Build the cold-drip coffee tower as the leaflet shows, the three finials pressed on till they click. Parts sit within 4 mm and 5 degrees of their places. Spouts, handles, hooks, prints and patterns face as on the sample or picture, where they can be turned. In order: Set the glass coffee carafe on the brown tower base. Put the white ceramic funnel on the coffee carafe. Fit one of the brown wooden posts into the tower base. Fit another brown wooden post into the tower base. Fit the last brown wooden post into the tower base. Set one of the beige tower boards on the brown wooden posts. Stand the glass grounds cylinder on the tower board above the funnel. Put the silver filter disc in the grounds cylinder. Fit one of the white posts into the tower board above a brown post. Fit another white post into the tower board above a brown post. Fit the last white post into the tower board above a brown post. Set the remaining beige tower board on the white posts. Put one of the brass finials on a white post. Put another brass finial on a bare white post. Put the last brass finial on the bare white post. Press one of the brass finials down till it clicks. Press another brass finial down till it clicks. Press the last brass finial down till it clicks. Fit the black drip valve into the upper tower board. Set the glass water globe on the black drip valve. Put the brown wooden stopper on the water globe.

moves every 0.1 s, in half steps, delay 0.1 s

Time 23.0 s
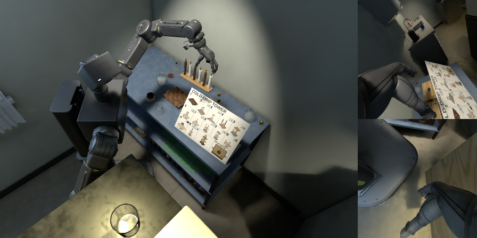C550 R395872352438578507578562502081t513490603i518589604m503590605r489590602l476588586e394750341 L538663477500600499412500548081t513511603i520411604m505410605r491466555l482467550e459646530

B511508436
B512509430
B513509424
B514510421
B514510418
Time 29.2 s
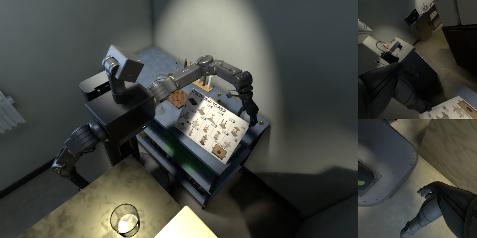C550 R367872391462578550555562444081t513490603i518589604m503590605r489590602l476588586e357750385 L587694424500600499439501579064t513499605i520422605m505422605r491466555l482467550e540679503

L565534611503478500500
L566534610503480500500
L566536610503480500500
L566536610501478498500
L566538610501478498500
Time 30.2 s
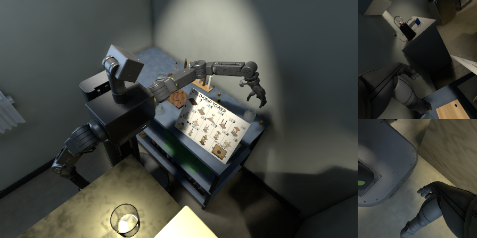C550 R367872391462578550555562444081t513490603i518589604m503590605r489590602l476588586e357750385 L614711468500600499419500558064t513499605i520422605m505422605r491466555l482467550e533692513

L560564599501478498500
L558570595501478498500
L555578590501478498500
L550586583501478498500
L545596573501478498500
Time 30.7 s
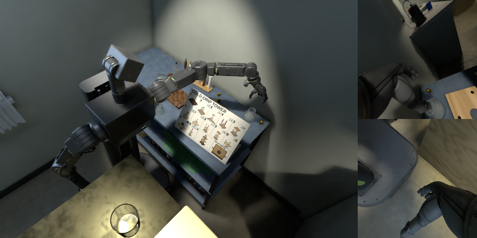C550 R367872391462578550555562444081t513490603i518589604m503590605r489590602l476588586e357750385 L627728489499600499410499544064t513499605i520422605m505422605r491466555l482467550e534692511

L540604564503478497500
L532610549503478497500
L522608535503478497500e527494465
L513588522503482497500e523500470
Re497500503 L508566512501486498500e515512479
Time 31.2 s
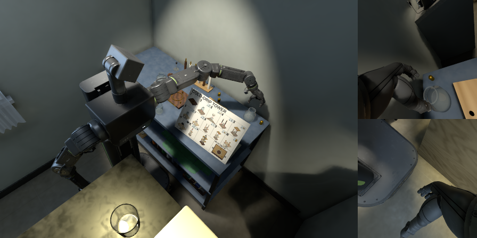C550 R367872391462578550555562444081t513490603i518589604m503590605r489590602l476588586e357750385 L632748499499600500405499532064t513499605i520422605m505422605r491466555l482467550e538690507

L505538504
L500524500
hold
hold
hold
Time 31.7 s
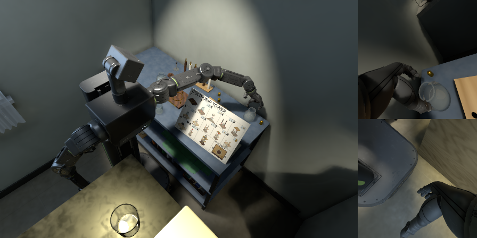C550 R367872391462578550555562444081t513490603i518589604m503590605r489590602l476588586e357751385 L633756500500600500404500527064t513499605i520422605m505422605r491466555l482467550e541692504

L498498499
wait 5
L497496497
hold
hold
L497498497
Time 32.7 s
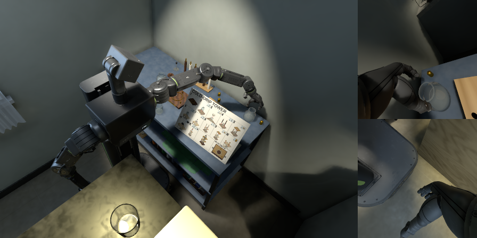C550 R367872391462578550555562444081t513490603i518589604m503590605r489590602l476588586e357751385 L633755500500600500404500527064t513499605i520422605m505422605r491466555l482467550e540691504

hold
hold
hold
L500510500
L500522500
L502536501
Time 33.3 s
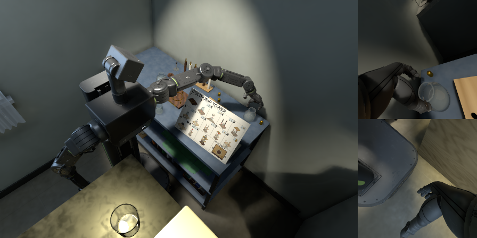C550 R367872391462578550555562444081t513490603i518589604m503590605r489590602l476588586e357751385 L633756500500600500404500527064t513499605i520422605m505422605r491466555l482467550e541692504

L502542501
L502540501
L500532500
L498520499
L498510499
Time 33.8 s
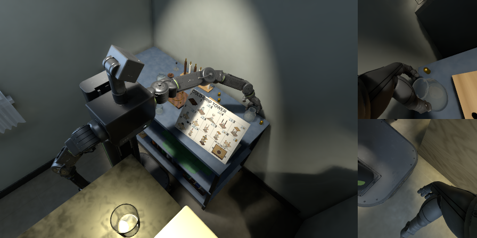C550 R367872391462578550555562444081t513490603i518589604m503590605r489590602l476588586e357751385 L634764500500600500404500527064t513499605i520422605m505422605r491466555l482467550e543694500

L498504499
hold
hold
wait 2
Lt500496500i500505500m500505500
hold
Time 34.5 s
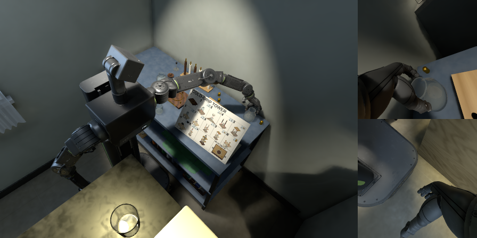C550 R367872391462578550555562444081t513490603i518589604m503590605r489590602l476588586e357751385 L634766500500600500404500527063t513498605i520423605m505423605r491466555l482467550e544695499

Li500505500m500505500
Lt500496500i500505500m500505500
Lt500496500i500505500m500505500
Li500505500m500505500
Lt500496500i500505500m500505500
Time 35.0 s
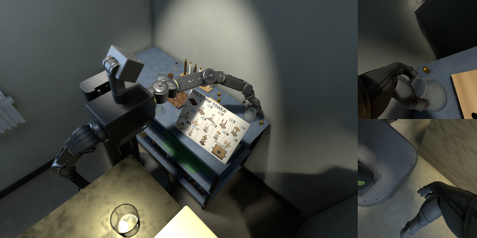C550 R367872391462578550555562444081t513490603i518589604m503590605r489590602l476588586e357751385 L634766500500600500404500527050t513493605i520431605m505430605r491466555l482467550e544695499

Lt500496500i500505500m500505500
Lt500501500i500505500m501500500
Lt500494500i500502500m500503500
Lt501482498i499507499m500508498r500500498l500500498
Lt502470494i499512498m499513496l501500498
L497492500t502469492i499514497m499514495r500500497
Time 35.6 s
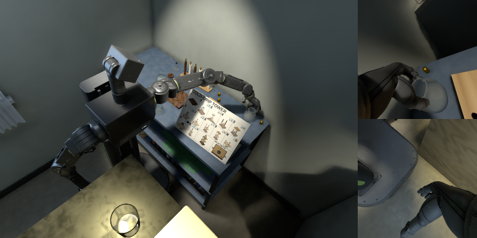C550 R367872391462578550555562444081t513490603i518589604m503590605r489590602l476588586e357751385 L634766500500600500404500527044t513490605i520435605m505434605r491466554l482467549e544695499

L497484500t502468492i499516497m500516496l501500498
L497476500m500517495r500500498
L498472499r500500498l500500498
L497474497r500500498l500500498
L497482497
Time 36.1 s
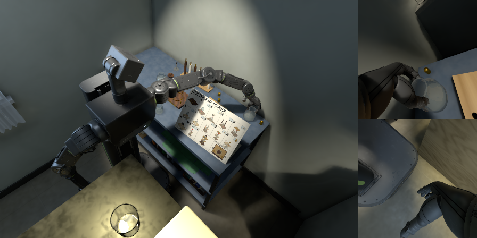C550 R367872391462578550555562444081t513490603i518589604m503590605r489590602l476588586e357751385 L634762500500600500404500527042t513489605i520435605m505434605r492467551l482467546e543694501

Lr500500498l500499498
L498494499
hold
Lr500499499l500499499
hold
hold
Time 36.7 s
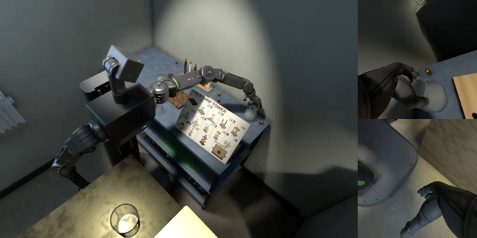C550 R367872391462578550555562444081t513490603i518589604m503590605r489590602l476588586e357751385 L634761500500600500404500527042t513489605i520435605m505434605r492466548l482465544e542693501

L497476500
L497452497500504500500r500499499l500499499
L497418492498508499500
L495394488498512499500
L494376479500512500500
L494368471501514498500m500516495r500499499
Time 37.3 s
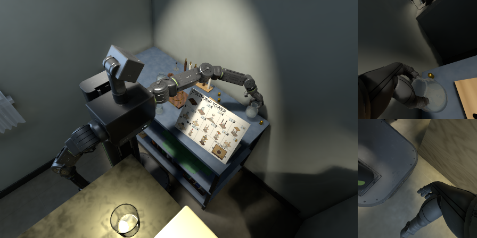C550 R367872391462578550555562444081t513490603i518589604m503590605r489590602l476588586e357751385 L634748499500600499405500532042t513489605i520435605m505434605r492465547l481464543e539690506

L490366460501514498500
L489368448500514500500
L484374439500514500500
L482380429500514500500
L477388419500514500500
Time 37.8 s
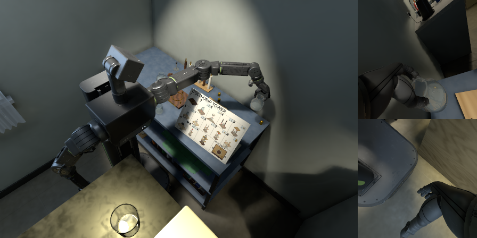C550 R367872391462578550555562444081t513490603i518589604m503590605r489590602l476588586e357751385 L632721489500600500409500541042t513490605i521435605m506434605r492464547l481464543e538687507

L474394411500514500500
L467400403500514500500
L463408399500514500500
L458416393500516500500
L454424391500516500500
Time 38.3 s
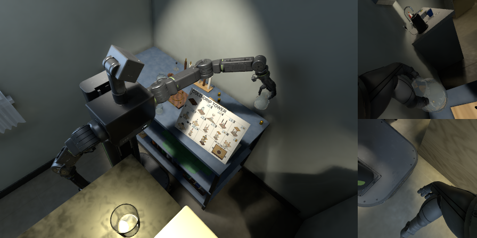C550 R367872391462578550555562444081t513490603i518589604m503590605r489590602l476588586e357751385 L626700470501600500413501550042t513490605i521435605m506434605r492464547l481464543e541682503

L448430389500516500500
L443438388499514502500e508470478
L436444387499514502500e507464480
L433448387499514502500e504458480
L427452389500514500500e504460480
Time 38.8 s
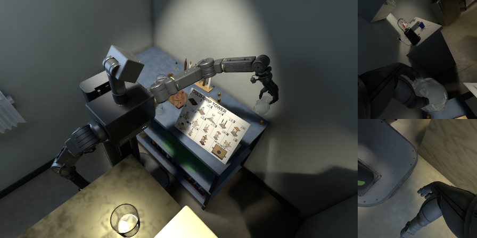C550 R367872391462578550555562444081t513490603i518589604m503590605r489590602l476588586e356751385 L617688450501600500418500558042t513489605i521435605m506434605r492464547l481464543e543678499

L424458389500514500500e504460477
L417464391500516500500e504462477
L414468394499516502500e501458477
L409472398499516502500t503469491i497516496e498454477
L405474399499514502500e497450473
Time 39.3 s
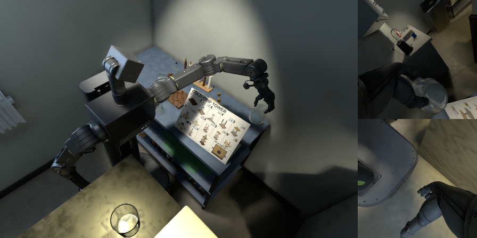C550 R367872390462578550555562444081t513490603i518589604m503590605r489590602l476588586e357750385 L600679425501600500426500567042t513489605i521435605m506434605r492464547l481464543e543668494

L399478403499514502500e497456473
L397482406499514502500e499460470
L393486410499514502500e499464470
L389490415500514500500e499464467
L384494421500516500500e497466466
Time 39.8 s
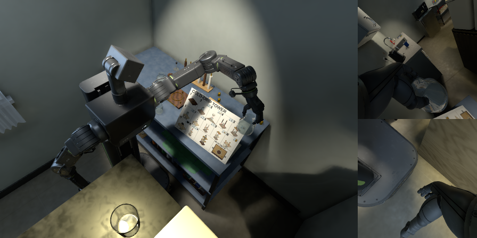C550 R367872390462578550555562444081t513490603i518589604m503590605r489590602l476588586e357750385 L581676407500600500432500573042t513490604i519435605m506434605r492464547l481464543e543660489

L381496427499516502500e496466468
L382502435499514502500e496468468
L388506443499514502500e495470469
L407514457499512502500e497478476
L430518471499510502500
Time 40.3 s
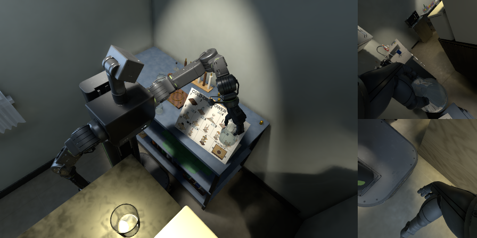C550 R367872390462578550555562444081t513490603i518589604m503590605r489590602l476588586e357750385 L558676392501600501439500580042t514490604i519435605m506434605r492464547l481464543e542653483

L458516485
hold
L493502499
hold
hold
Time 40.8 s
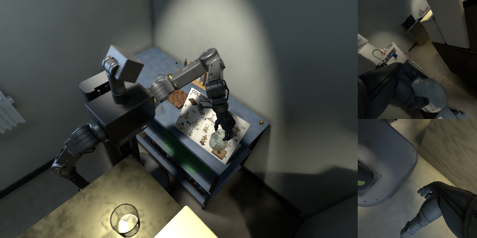C550 R367872390462578550555562444081t513490603i518589604m503590605r489590602l476588586e357750385 L548679388500600500443500582042t514490604i519435605m506434605r492464547l481464543e542652481

hold
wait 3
B497499504
B489497517
L496498505 B477494534
B466491550
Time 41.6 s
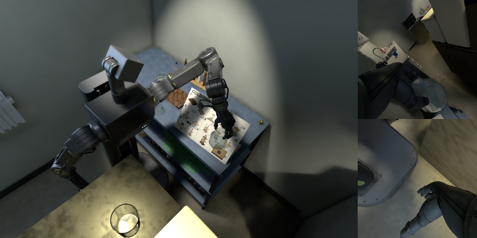C550 R366872390460578549556563446081t513490603i518589604m503590605r489590602l476588586e356750385 L548679392500600500440499580042t514490604i519435605m506434605r492464547l481464543e539652483

Lt501469492i499516497m499516496 B458488561
B455486567
B456486567
B460488561
B467491549
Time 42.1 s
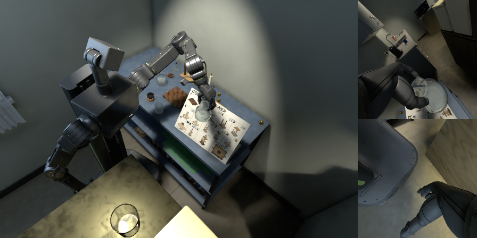C550 R356872387451578538567562460081t513490603i518589604m503590605r489590602l476588586e349750380 L532678432500600500424500565042t513489604i520435605m505434606r492464547l481464543e507652516

B478494533
B490497516
B494502512
B489508522
B479514539
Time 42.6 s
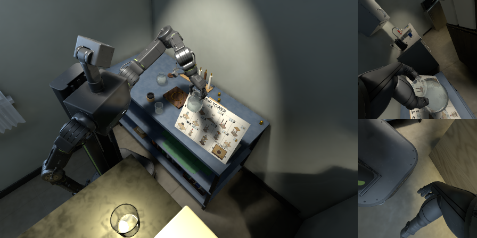C550 R354872385447578534571562467081t513490603i518589604m503590605r489590602l476588586e346750377 L525679446500600500418500557042t513489604i520435605m505434606r492464547l481464543e488652530

B470518554
B464520564
B462521568
B463520566
B468518558
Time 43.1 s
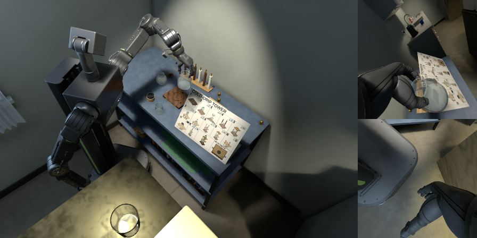C550 R356872394441578520577562484081t513490603i518589604m503590605r489590602l476588586e351750384 L508679494500600500407500536042t513489604i520435605m505434606r492464547l481464543e451652567

B476514545
B485510529
B494504512
hold
hold
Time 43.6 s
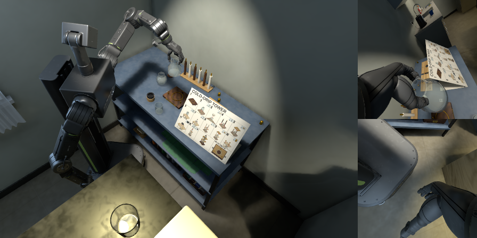C550 R357872398439578514578562492081t513490603i518589604m503590605r489590602l476588586e353751387 L498679512500600500404500527042t513489604i520435605m505434606r492464547l481464543e435652579

hold
hold
hold
hold
hold
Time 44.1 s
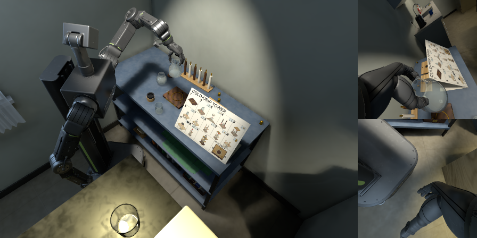C550 R357872398439578515578562492081t513490603i518589604m503590605r489590602l476588586e353750387 L499679511500600500404500527042t513489604i520435605m505434606r492464547l481464543e435652578

L500502498
L498518500500496500500
L498542502500490500500
L499574504500480500500
L499600508500474500500
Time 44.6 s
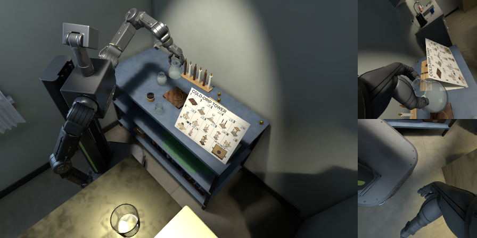C550 R357872398439578515578562492081t513490603i518589604m503590605r489590602l476588586e353750387 L499683511500600500403500524042t513489604i520435605m505434606r492464547l481464543e435653579

L501620516500470500500e508530511
L502628524500468500500e508532513
L505628538500468500500e508538513
L507624550500466500500e505546519
L509618563500466500500e498552525
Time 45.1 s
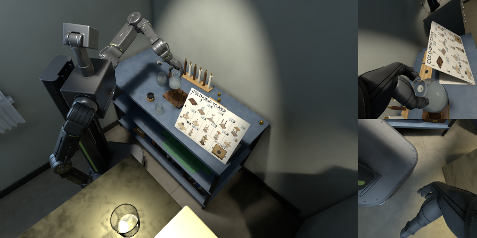C550 R357872398439578515578562492081t513490603i518589604m503590605r489590602l476588586e353750387 L500711517500600500400500500042t513489604i520435605m505434606r492464547l481464543e437661582

L511610575500466500500e492554526
L513602585500466500500e485564531
L514598591500466500500e481568532
L514600589502466500500e484572527
L513606583502466500500
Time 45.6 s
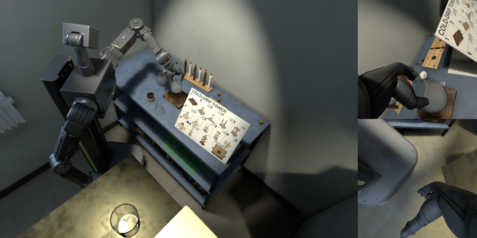C550 R357872398439578515578562492081t513490603i518589604m503590605r489590602l476588586e353750387 L503731532499600499402499478042t513489604i520435605m505434606r492464547l481464543e436671587

L509612565502468500500
L506610546500470500500e516548497
L503592526500476500500
L500568512500482500500
L499542504502488500500
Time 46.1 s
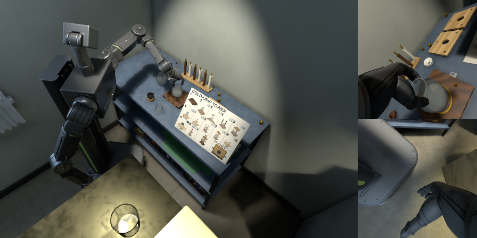C550 R357872398439578515578562492081t513490603i518589604m503590605r489590602l476588586e353750387 L505753543499600499409499458042t513489604i520435605m505434606r492464547l481464543e436683588

L498522500
hold
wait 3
L498500498
hold
hold
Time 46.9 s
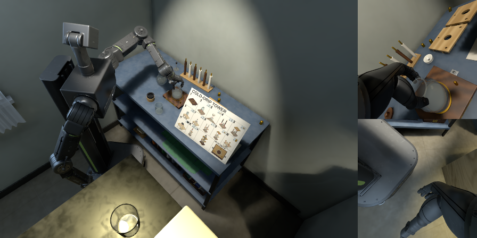C550 R357872398439578515578562492081t513490603i518589604m503590605r489590602l476588586e353750387 L505757544499600500411499455042t513489604i520435605m505434606r492464547l481464543e439684587

hold
L502504498500500498500
L502510498501500496500
L502516498
L500518498
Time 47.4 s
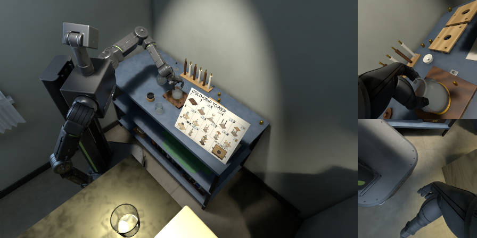C550 R357872398439578515578562492081t513490603i518589604m503590605r489590602l476588586e353750387 L505759544501600501411501455042t513489604i520435605m505434606r492464547l481464543e440685587

L500512498
hold
hold
hold
E498500
E483501
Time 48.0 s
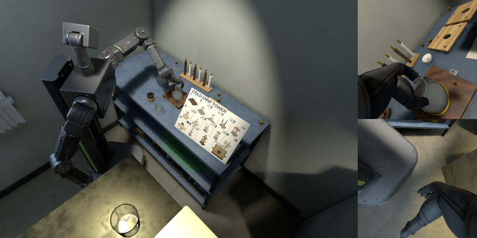C550 R357872398439578515578562492081t513490603i518589604m503590605r489590602l476588586e353750387 L505761543501600501411501455042t513489604i520435605m505434606r492464547l481464543e440686586

E454503
E420506
E389508
E370509
E366509
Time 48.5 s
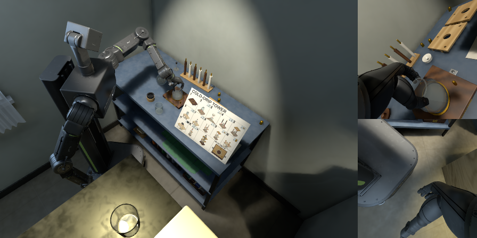C550 R357872398439578515578562492081t513490603i518589604m503590605r489590602l476588586e353750387 L505761543501600501411501455042t513489604i520435605m505434606r492464547l481464543e440686586

E379508
E406507
Lt503469492i498517496m500516495 E442504
hold
hold
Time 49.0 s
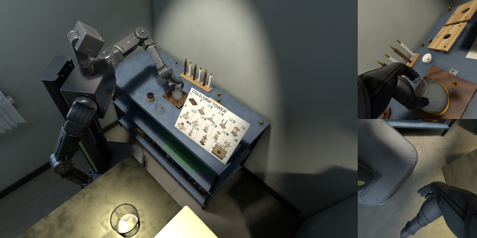C550 R357872398439578515578562492081t513490603i518589604m503590605r489590602l476588586e353750387 L505761543501600501411501455042t513489604i520435605m505434606r492464547l481464543e440686586

hold
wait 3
Lt502476496i498513498m500512497
L498494499t500492499i499504499m500504499
L498480499t500501500i500499500m500499500
L502468501t500501500
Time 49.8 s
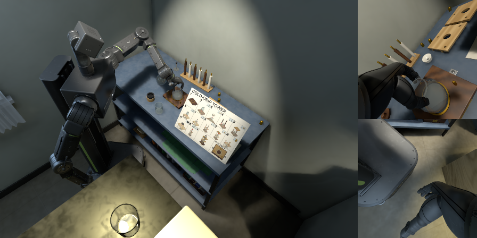C550 R357872398439578515578562492081t513490603i518589604m503590605r489590602l476588586e353750387 L505760543501600501411501455044t513491604i519435605m505434606r492464547l481464543e440685587

L521466503t500501500i500498500m500498500
L545472504t500501500i500498500m500498500
L579484507t500504500i500494500m500495500r500501501l500501501
L603496509500502500500t500508500i500490500m500490500l501502504
L620504511t500510500i500488500m500488500r500500504l500501503
